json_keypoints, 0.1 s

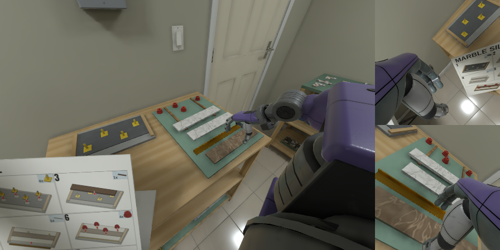R 250 -481 74, 1 0 -100, 97 -23 1, 70, tips 15 4 124, 24 89 125, 6 89 125, -10 40 66. L 559 292 423, -37 21 -91, -79 44 42, 30, tips 15 -24 125, 23 -69 125, 6 -69 125, -10 -40 66. Base. Head -49 41. Camera 154 -63 460, 50 -56 -66, -75 -66 0
{"right": {"points": [248.5, -481.3, 193.7, 206.3, -470.8, 73.2, 293.7, -491.1, 74.2], "thumb": [14.8, 4.3, 124.4], "index": [23.8, 89.0, 125.4], "middle": [6.3, 89.2, 125.3], "ring": [-9.9, 40.3, 66.2]}, "left": {"points": [603.2, 267.6, 531.9, 539.1, 303.4, 433.8, 578.4, 281.4, 412.7], "thumb": [15.2, -24.4, 124.6], "index": [23.4, -69.1, 124.9], "middle": [5.9, -69.2, 125.2], "ring": [-10.1, -40.2, 65.8]}, "base": [0.0, 0.0, 0.000], "head": [-0.847, 0.721]}

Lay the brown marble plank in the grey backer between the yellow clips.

{"right": {"points": [247.7, -481.4, 192.3, 205.5, -471.1, 71.7, 293.1, -491.3, 72.8], "thumb": [14.8, 4.2, 124.4], "index": [23.8, 88.3, 125.4], "middle": [6.3, 89.0, 125.3], "ring": [-9.9, 39.6, 66.2]}, "left": {"points": [603.1, 267.8, 532.1, 539.0, 303.5, 434.0, 578.2, 281.6, 412.9], "thumb": [15.4, -24.1, 124.7], "middle": [5.9, -69.4, 125.8], "ring": [-10.1, -40.2, 65.9]}, "head": [-0.845, 0.721]}
